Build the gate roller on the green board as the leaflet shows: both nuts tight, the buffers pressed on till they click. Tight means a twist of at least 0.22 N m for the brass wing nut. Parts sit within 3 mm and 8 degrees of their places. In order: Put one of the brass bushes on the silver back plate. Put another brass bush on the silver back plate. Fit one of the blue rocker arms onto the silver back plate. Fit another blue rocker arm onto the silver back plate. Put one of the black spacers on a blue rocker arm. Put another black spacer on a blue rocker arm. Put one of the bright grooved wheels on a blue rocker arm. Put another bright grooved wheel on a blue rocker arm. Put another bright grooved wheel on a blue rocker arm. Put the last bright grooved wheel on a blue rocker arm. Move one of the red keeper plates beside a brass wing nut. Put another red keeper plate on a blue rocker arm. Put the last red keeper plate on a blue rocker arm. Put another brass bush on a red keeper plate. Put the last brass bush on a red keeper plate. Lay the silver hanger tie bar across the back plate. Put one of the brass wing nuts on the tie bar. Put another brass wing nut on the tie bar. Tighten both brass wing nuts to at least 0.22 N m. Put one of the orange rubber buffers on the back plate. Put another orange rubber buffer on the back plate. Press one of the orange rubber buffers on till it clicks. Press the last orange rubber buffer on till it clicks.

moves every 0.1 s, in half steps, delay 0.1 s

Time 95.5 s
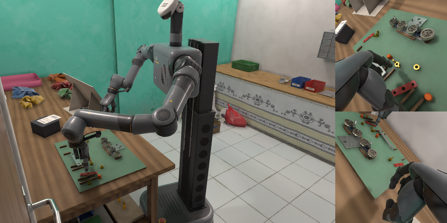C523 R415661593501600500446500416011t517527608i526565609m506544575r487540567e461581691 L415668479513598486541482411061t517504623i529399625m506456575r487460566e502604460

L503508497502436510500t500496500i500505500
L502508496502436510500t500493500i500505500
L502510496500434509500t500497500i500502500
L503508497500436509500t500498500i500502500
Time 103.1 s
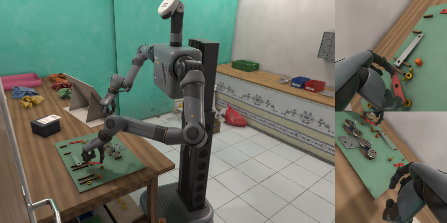C523 R416661593501600500447500416011t517527608i526565609m506544575r487540567e461581691 L421671491500600500599500516033t516486624i527419625m506455563r486457556e532624472

L522524560500524500500
L511536531503514499500
L503526512
hold
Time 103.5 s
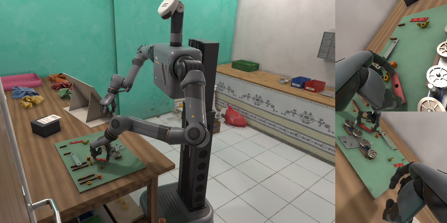C523 R416661593501600500446500416011t517527608i526565609m506544575r487540567e461581691 L425676502500600500600500500033t516486624i527419625m506455563r486457556e534624473

L500500500500500500500
hold
L501500498
L500504500
L500506500
L499506502
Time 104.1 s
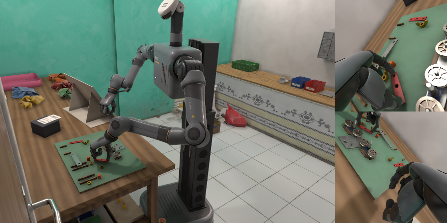C523 R416661593501600500447500416011t517527608i526565609m506544575r487540567e461581691 L425677502500600500600500500033t516486624i527419625m506455563r486457556e534625473

L500506500
L500506500
L500504500
hold
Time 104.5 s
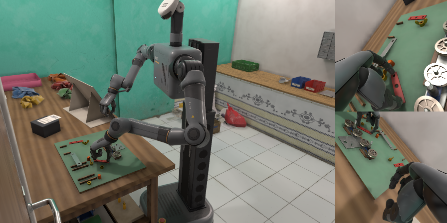C523 R416661593501600500446500416011t517527608i526565609m506544575r487540567e461581691 L425678502500600500600500500033t516486624i527419625m506455563r486457556e534625474

L500502500
hold
hold
Lt502489499
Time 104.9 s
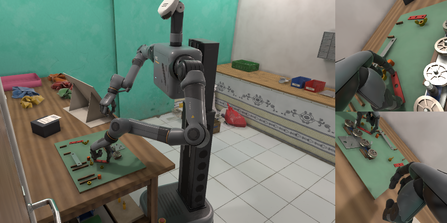C523 R416661593501600500446500416011t517527608i526565609m506544575r487540567e461581691 L425678502500600500600500500033t515486624i527419625m506455563r486457556e534625474

Lt502494500i500506500m500501503r500501502
Lt501502500i500499500m500502507r500501505
Lt501507500i500495500m500500506r500503508
Lt501509500i501494500m500501508r500502508
Lt501509500i501494500m500500506
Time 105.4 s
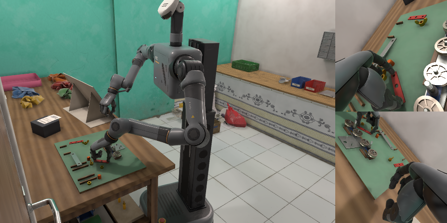C523 R416661593501600500446500416011t517527608i526565609m506544575r487540567e461581691 L425678502500600500600500500034t516488624i527418625m506456569r487459561e534625474

hold
Lt500501500i500499500r500500501
Lt500499500i500501500
Lt500498500i500501500
L500498500
L500490500
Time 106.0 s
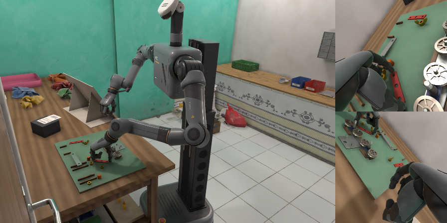C523 R416661593501600500446500416011t517527608i526565609m506544575r487540567e461581691 L425678502500600500600500500044t517495624i527413625m506456575r487460567e534625474

L500478500
L500466500
L500456500
L500458500
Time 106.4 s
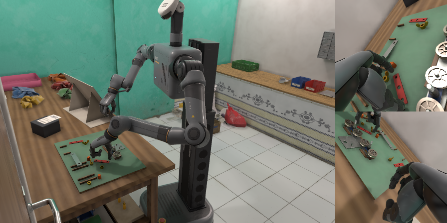C523 R416661593501600500446500416011t517527608i526565609m506544575r487540567e461581691 L425674502500600500600500500044t517495624i527413625m506456575r487460567e534624473

L500468500
L500482500
hold
hold
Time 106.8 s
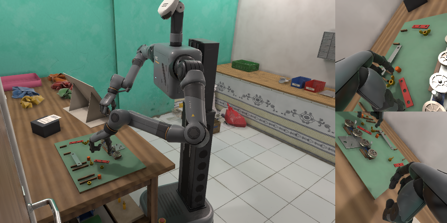C523 R416661593501600500446500416011t517527608i526565609m506544575r487540567e461581691 L425667502500600500600500500044t517495624i527413625m506456575r487460567e533623471

hold
Li500499500
Lt500504500i501494501
Lt499511500i501488501
Lt500515499i502486499
Lt500513498i501489498
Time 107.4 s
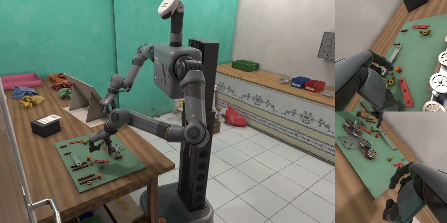C523 R416661593501600500446500416011t517527608i526565609m506544575r487540567e461581691 L425667502500600500600500500057t517503624i528403626m506456575r487460567e533623471

hold
hold
hold
hold
L488488512500506500500
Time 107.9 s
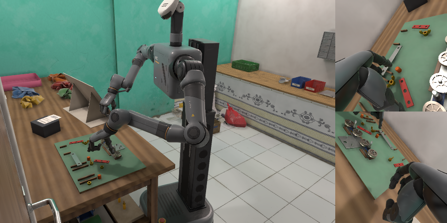C523 R416661593501600500446500416011t517527608i526565609m506544575r487540567e461581691 L425667502500600500600500500070t517512622i529395624m506456575r487460567e533623471

L473478527500514500500e460494491
L455488544500524500500
L444504554500532500500t500498500i499507501
L437512560500538500500t500493501i499512501
